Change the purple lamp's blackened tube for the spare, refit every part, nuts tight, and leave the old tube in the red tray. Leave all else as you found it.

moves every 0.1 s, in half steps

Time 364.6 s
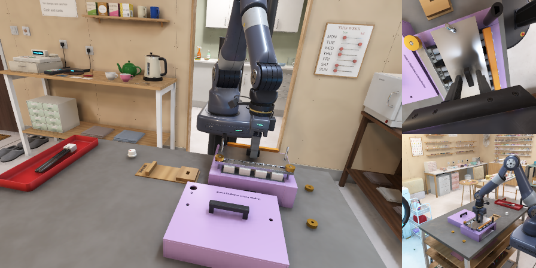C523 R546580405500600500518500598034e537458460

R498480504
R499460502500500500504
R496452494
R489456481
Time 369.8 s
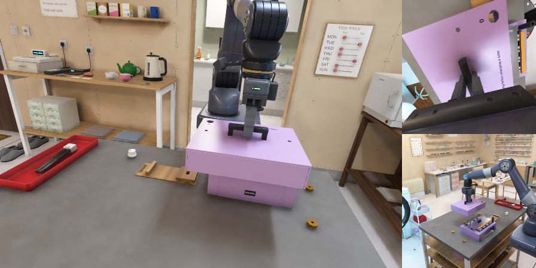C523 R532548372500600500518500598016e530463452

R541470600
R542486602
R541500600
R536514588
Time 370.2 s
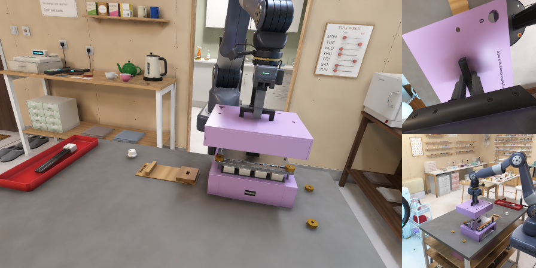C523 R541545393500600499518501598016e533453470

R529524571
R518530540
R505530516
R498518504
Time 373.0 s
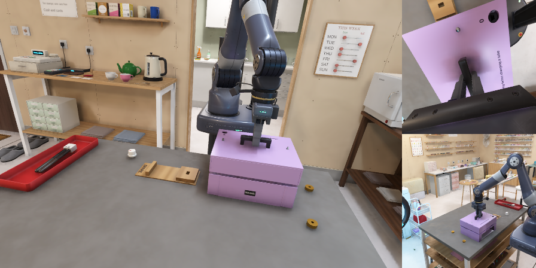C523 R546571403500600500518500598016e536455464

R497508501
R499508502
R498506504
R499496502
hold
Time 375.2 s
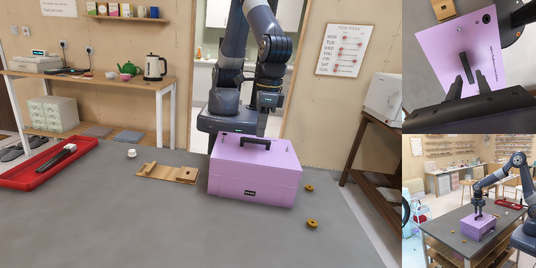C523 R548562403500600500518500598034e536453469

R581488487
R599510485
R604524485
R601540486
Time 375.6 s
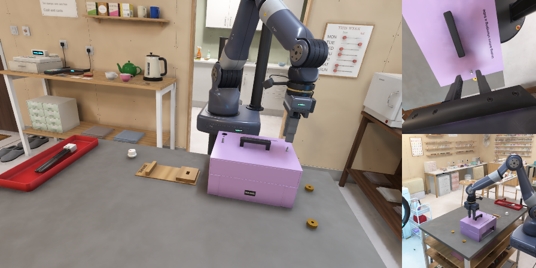C523 R571564399499600500518500598034e544457465

R596550488
R586564490
R574576491
R553580493
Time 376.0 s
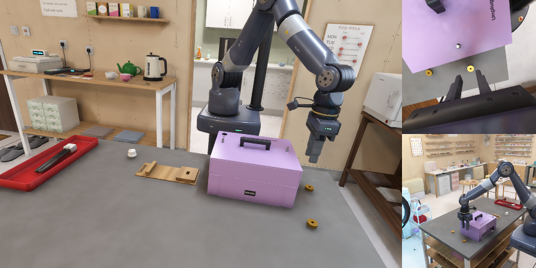C523 R589579397499600501518499598034e556466455

R534578495
R516562499
R506542501
R499518502
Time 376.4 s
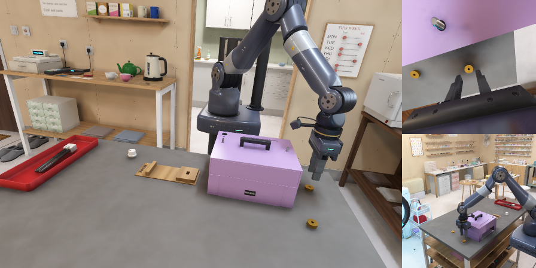C523 R592591396500600501518500598034e562474449

hold
R497498501
R499498502
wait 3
R497514501
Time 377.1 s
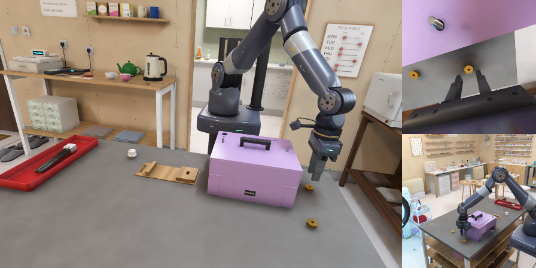C523 R592592396500600500518500598034e562474448

R496530503
R498544504
R498548504
R499540502
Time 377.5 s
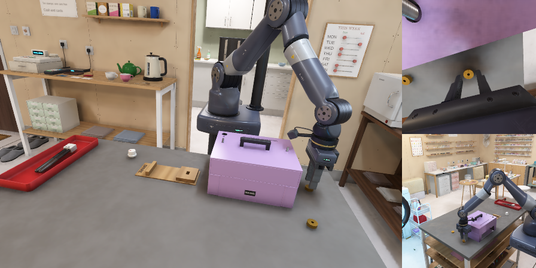C523 R592600397500600500518500598034e564479445

R497528501
R499512502
R499502502
hold
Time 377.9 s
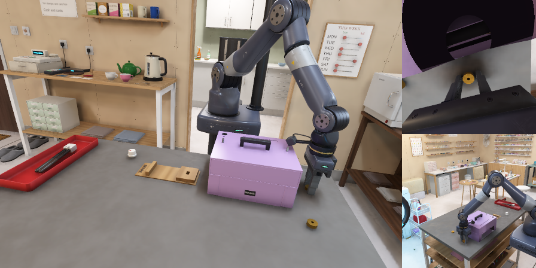C523 R592604397500600500518500598034e565481443

R497498501498500499485
hold
hold
hold
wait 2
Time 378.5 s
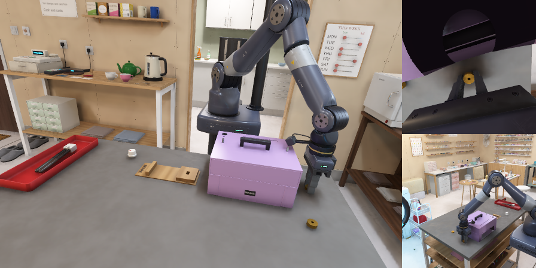C523 R592604396500600500518500598025e565481443

R499476502500498500500
R499450502500494500500
R495422502500474500500
R489406504500452500500
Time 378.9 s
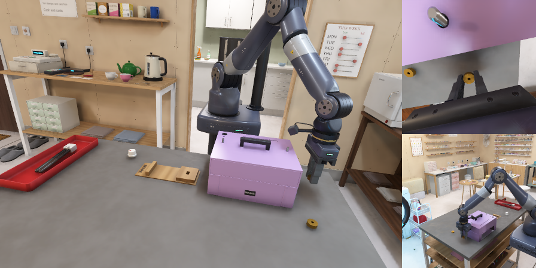C523 R591592397500600500504500600025e562475447

R487408504500426500500
R484422505502408501500
R482434504502398501500
R482446504500398500500
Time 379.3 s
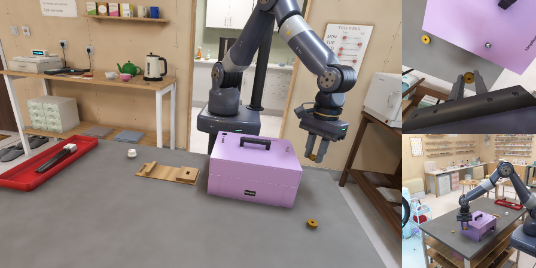C523 R588576397500600500440500580025e557466455

R482454504500398500500
R482460504502398501500
R482464504502396501500
R482468504501394498500
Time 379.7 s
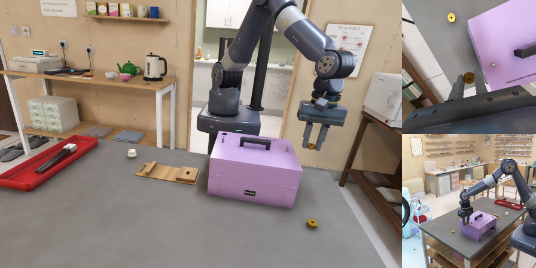C523 R585568398500600500401500516025e553462459

R481470506501394498500
R481472506500396500500
R482474504500396500500
R482478504500398500500
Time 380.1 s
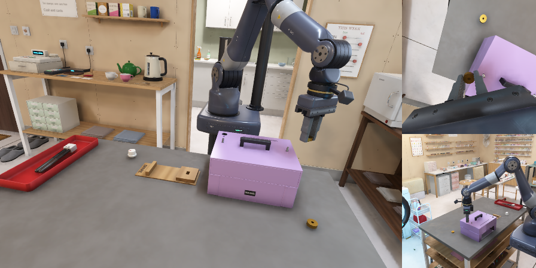C523 R581562399500600500418500442025e550459462

R482480504500398500500
R482480504500396500500
R482482504500396500500
R481484506500398500500
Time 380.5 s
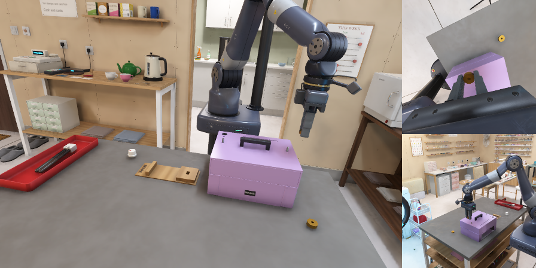C523 R578559399500600500472500404025e548457465

R481486506500396500500
R481486506500396500500
R482488504500394500500
R482490504500396500500
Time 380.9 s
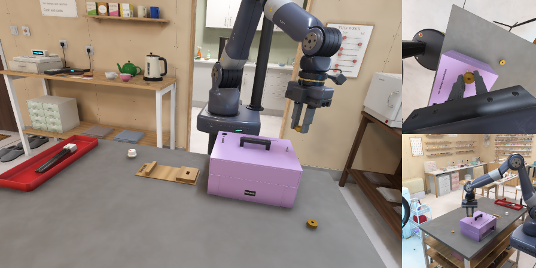C523 R574556400500600500556500417025e546456467

R482494504500396500500
R482496504500398500500
R484502505500408500500
R487510504500424500500
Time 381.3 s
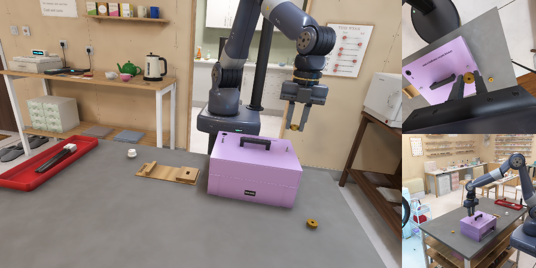C523 R571556401500600500596500474025e544455468

R491518504500454500500
R495522502500480500500
R497516501
hold
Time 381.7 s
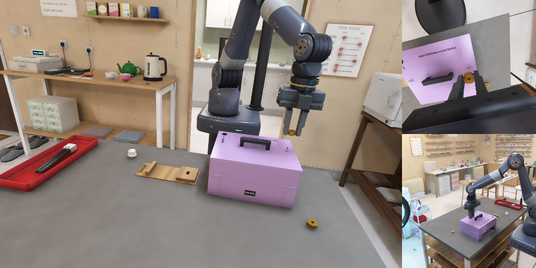C523 R570560401500600500599500488025e544455467

hold
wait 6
R497518501
R497536501
R497540501
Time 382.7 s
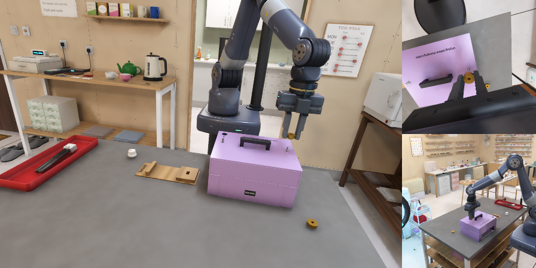C523 R570564401500600500599500488025e545457465

R499532502
R498518504
hold
hold
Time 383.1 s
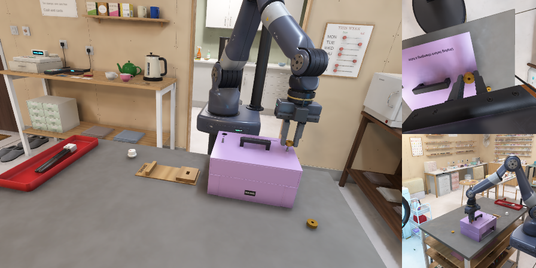C523 R570569401500600500599500488025e546458463

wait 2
R498500499
R498502499
R499506502
R499508502
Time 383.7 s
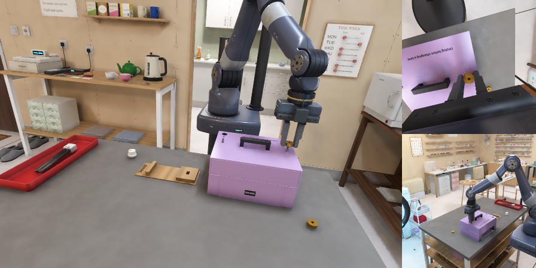C523 R570569401500600500599500488025e546458462

R499510502
R497510501
R497512501
R497510501
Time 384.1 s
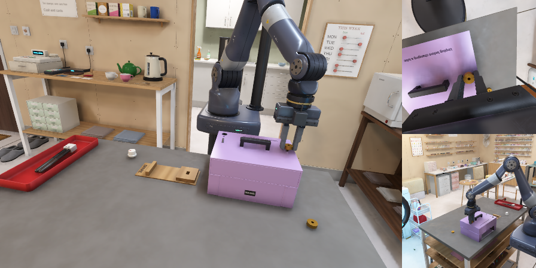C523 R570572401500600500599500488025e546459461

R499510502
R499510502
hold
R499498502
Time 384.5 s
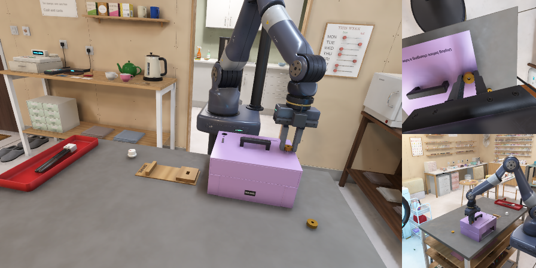C523 R570573401500600499599500488025e547459460

hold
hold
hold
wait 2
R499500502500548500500
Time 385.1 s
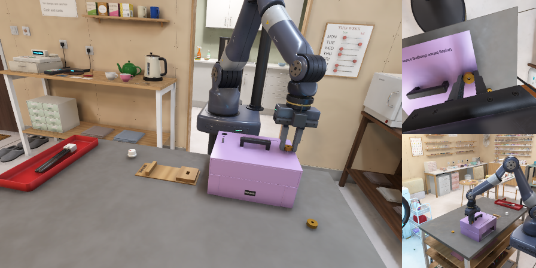C523 R570573401500600500599500484025e547459461

R499500502500598500500
R499500502500616500500
R499500502500618500500
R499500502500618500500
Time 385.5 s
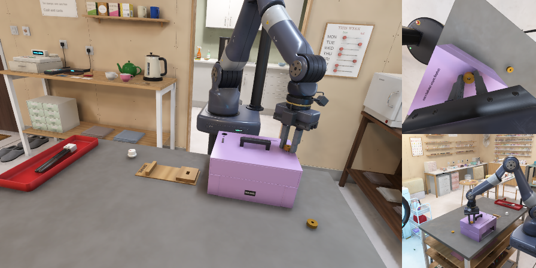C523 R570573401500600500553500415025e547459461

R499500502500622500500
R500500500500620500500
R500500500500618500500
R500500500500618500500
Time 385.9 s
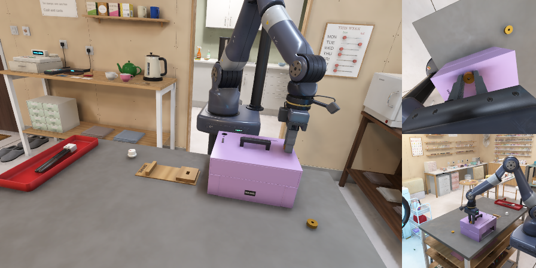C523 R570573401500600500467500406025e547459460

R500500500500618500500
R500500500500620500500
R500500500499620502500
R500500500499618502500
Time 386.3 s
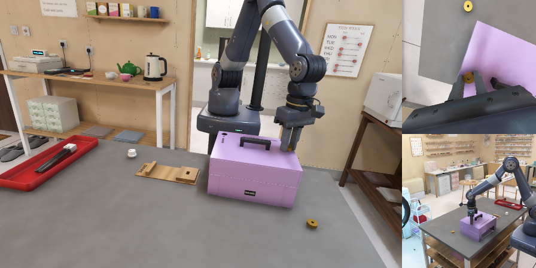C523 R570573401500600501410500456025e547460460

R500500500497618501500
R500500500498620499500
R500500500498620499500
R498500499500618500500
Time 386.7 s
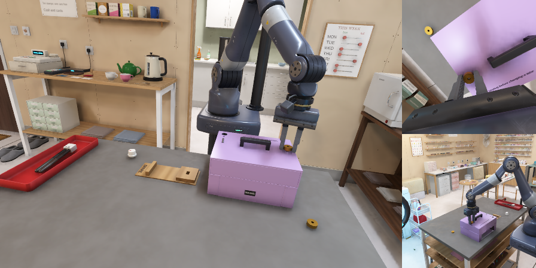C523 R570573401500600500414500551025e547459460

R498500499500620500500
R498500499499620502500
R498500499499620502500
R498500499499618502500
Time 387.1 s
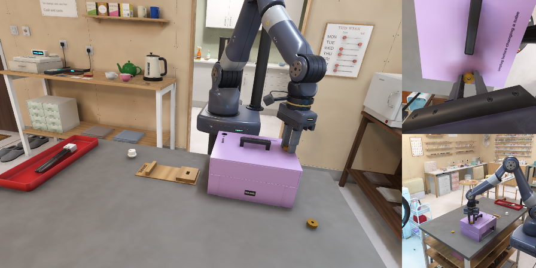C523 R570573401500600500485500599025e547460460

R498500499498620499500
R497500501498620499500
R497500501499612502500
R497500501499570502500
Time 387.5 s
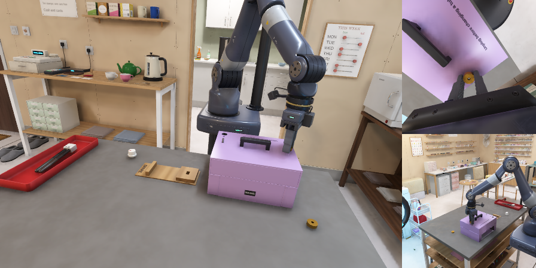C523 R570573401500600500562500578025e547460460

R499500502500526500510
R499500502500504500508
hold
hold
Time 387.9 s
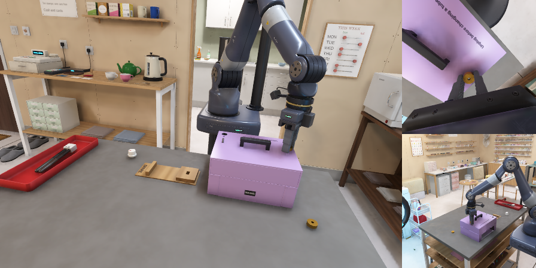C523 R570573401500600500566500575025e547460460

hold
hold
R497498501498492499500
R497496501498450499500
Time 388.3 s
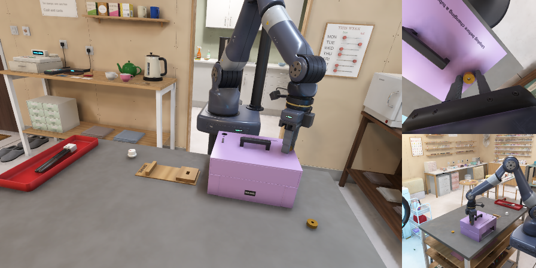C523 R570573401500600500561500579033e547460460

R497494501500406500500
R499496502500386500500
R499498502500382500500
R499498502500382500500
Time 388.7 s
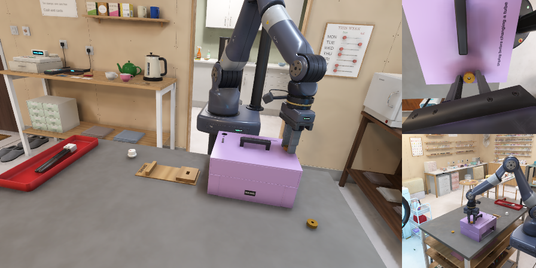C523 R570572401500600500481500598033e547459461

R497498501501382498500
R497498501501380498500
R497500501500380500500
R499500502500380500500
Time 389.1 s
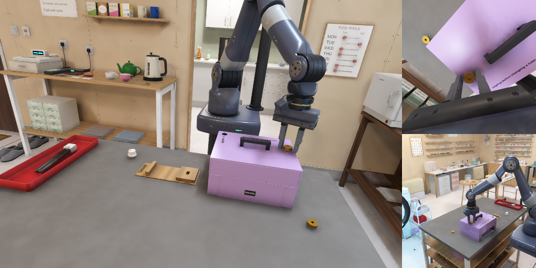C523 R570573401500600500412500548033e546459461

R499500502500380500500
R499498502500380500500
R499498502500382500500
R497498501501382498500
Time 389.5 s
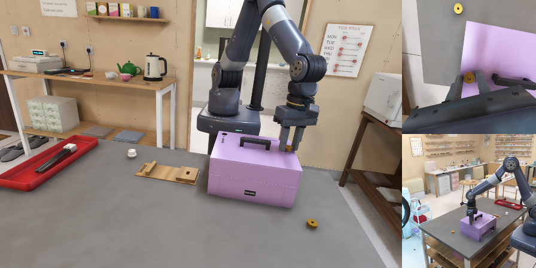C523 R570572401500600500407500462033e547459461

R497498501501380498500
R496498503500380500500
R498498504500380500500
R499500502500380500500
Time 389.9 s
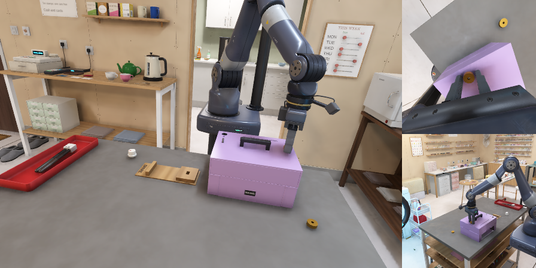C523 R570572401500600500472500404033e546459461

R499500502500382500500
R499498502500382500500
R497498501500382500500
R497498501501382498500
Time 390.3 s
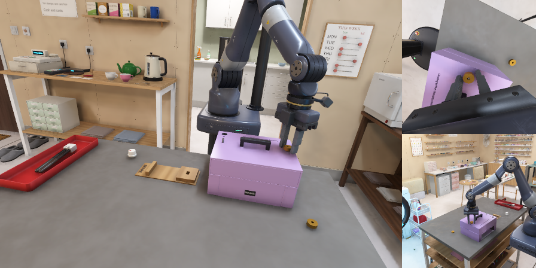C523 R570572401500600500556500417033e547459460

R499498502501382498500
R499498502500380500500
R499500502498388499500
R497500501500428500500
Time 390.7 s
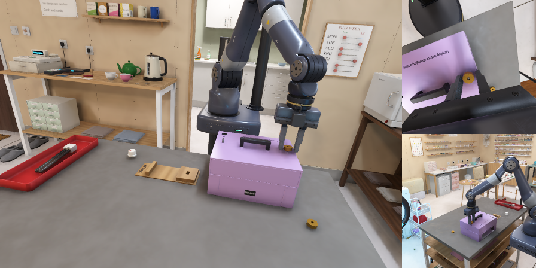C523 R570573401500600500599500484033e547459460

R497498501500474500486
hold
hold
hold
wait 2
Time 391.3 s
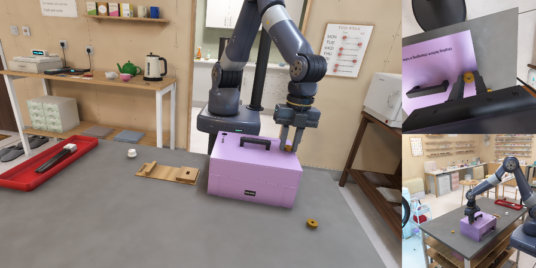C523 R570572400500600500599500489025e547459460

R499498502500550500500
R499498502500600500500
R499498502500618500500
R499498502500620500500
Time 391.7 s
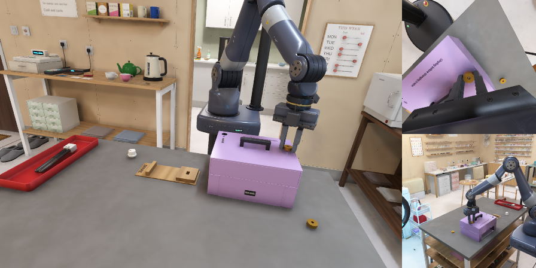C523 R570572401500600500584500446025e546459460

R499498502500620500500
R501498503499620502500
R502498501499620502500
R502498501500622500500
